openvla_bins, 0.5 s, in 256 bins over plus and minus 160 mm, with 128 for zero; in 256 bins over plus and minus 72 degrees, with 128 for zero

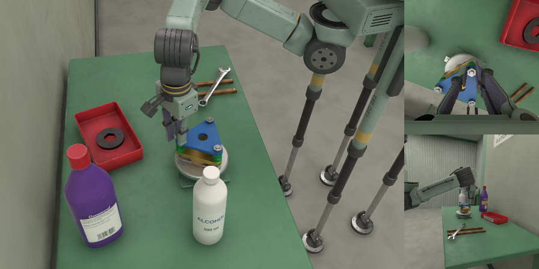R -57 1 923, -2 68 73, -64 -57 51, 17. Base. Camera 816, 2 -68 -73

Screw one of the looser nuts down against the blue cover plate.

127 127 129 127 147 148 0 128 128 128
